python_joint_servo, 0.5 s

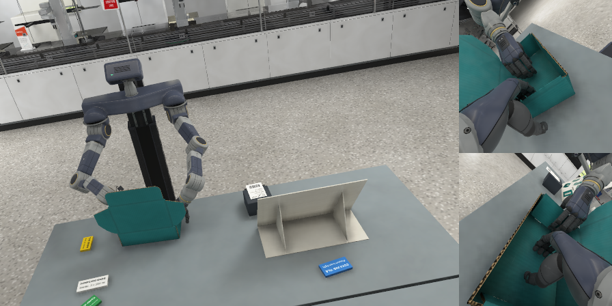R joints 23 61 -61 60 79 -74 -54, 580 -64 817, 2 0 -100, 21 98 0, 49, tips 16 15 124, 21 80 125, 4 79 125, -12 80 122, -28 82 109. L joints 7 76 -54 18 89 -88 -93, 629 94 834, 1 0 -100, 15 99 0, 62, tips 15 -9 125, 21 -86 126, 4 -86 125, -12 -85 122, -27 -87 109. Torso joints 504. Base. Camera 2021 159 1932, -86 13 -50, 23 96 -14
right.servo_j([0.395, 1.068, -1.057, 1.048, 1.376, -1.284, -0.936])
right.gripper.move(0.049)
right.move_thumb(0.016, 0.015, 0.124)
right.move_index(0.021, 0.080, 0.125)
right.move_middle(0.004, 0.079, 0.125)
right.move_ring(-0.012, 0.080, 0.122)
right.move_little(-0.028, 0.082, 0.109)
left.servo_j([0.118, 1.333, -0.944, 0.313, 1.556, -1.536, -1.620])
left.gripper.move(0.062)
left.move_thumb(0.015, -0.009, 0.125)
left.move_index(0.021, -0.086, 0.126)
left.move_middle(0.004, -0.086, 0.125)
left.move_ring(-0.012, -0.085, 0.122)
left.move_little(-0.027, -0.087, 0.109)
torso.move(0.504)
base.move(0.000, 0.000, 0.000)

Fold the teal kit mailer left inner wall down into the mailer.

right.servo_j([0.400, 1.017, -1.070, 1.018, 1.375, -1.258, -0.986])
right.gripper.move(0.051)
right.move_thumb(0.022, 0.013, 0.125)
right.move_index(0.023, 0.079, 0.126)
left.servo_j([0.103, 1.344, -0.941, 0.270, 1.557, -1.536, -1.639])
left.gripper.move(0.013)
left.move_thumb(0.018, -0.036, 0.125)
left.move_index(0.021, -0.071, 0.126)
left.move_middle(0.003, -0.073, 0.129)
left.move_ring(-0.019, -0.069, 0.126)
left.move_little(-0.029, -0.058, 0.110)
torso.move(0.502)
